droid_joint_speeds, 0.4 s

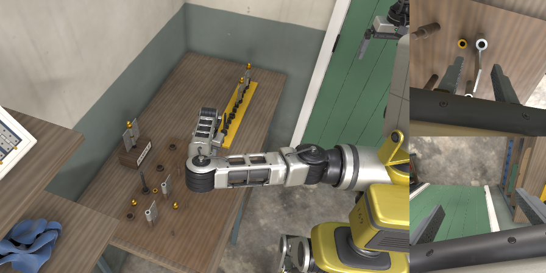R joints 151 -1 -126 59 -22 101 -134, 403 -4 478, 0 0 -100, 0 100 0, 110. L joints 80 108 -95 110 -92 75 -14, 260 521 86, 0 0 -100, -28 -96 0, 44. Torso joints 423. Base. Camera -503 453 1082, 65 7 -76, 11 -99 0

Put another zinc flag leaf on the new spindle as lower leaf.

[0.00, 0.00, 0.00, 0.00, 0.00, 0.00, 0.00, 0.00, -0.03, -0.02, -0.04, -0.02, -0.01, -0.07, 0.00, 0.96, 0.000, 0.000, 0.000, 0.000]
